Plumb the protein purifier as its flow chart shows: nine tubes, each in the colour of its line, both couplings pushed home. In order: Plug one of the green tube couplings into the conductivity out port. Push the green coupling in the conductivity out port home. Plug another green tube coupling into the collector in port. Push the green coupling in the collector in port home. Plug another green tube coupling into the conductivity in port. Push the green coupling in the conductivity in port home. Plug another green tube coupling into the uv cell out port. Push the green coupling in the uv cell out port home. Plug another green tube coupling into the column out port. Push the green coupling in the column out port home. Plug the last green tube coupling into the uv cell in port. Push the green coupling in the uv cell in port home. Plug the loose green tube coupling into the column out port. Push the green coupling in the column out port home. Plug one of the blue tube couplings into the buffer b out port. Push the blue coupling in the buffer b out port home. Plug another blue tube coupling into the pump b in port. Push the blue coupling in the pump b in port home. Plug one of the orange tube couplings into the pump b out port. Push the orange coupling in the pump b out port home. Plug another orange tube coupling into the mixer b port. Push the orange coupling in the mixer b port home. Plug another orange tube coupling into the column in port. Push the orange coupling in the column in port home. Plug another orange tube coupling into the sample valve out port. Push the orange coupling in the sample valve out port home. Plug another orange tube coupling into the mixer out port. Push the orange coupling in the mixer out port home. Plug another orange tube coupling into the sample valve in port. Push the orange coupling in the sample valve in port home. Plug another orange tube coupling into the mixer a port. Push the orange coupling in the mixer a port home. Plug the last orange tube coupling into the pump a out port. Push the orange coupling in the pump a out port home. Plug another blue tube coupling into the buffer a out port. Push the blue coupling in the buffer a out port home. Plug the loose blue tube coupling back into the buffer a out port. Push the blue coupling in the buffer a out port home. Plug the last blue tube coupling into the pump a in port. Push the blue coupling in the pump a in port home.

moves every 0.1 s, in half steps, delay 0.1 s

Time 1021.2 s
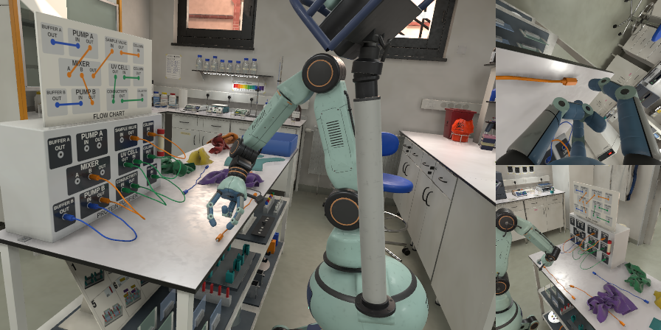C515 R491605466481573434479432430038t500528600i523513647m477513646e553495478

R497532508
R499536507t500500502
R500530503
R500522500
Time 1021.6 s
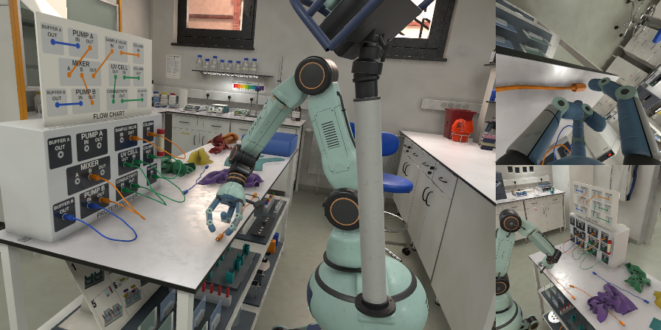C515 R490611467481573435480432430038t500528601i523513647m477513646e548497481

R500512500t500500501
hold
R500500500
hold
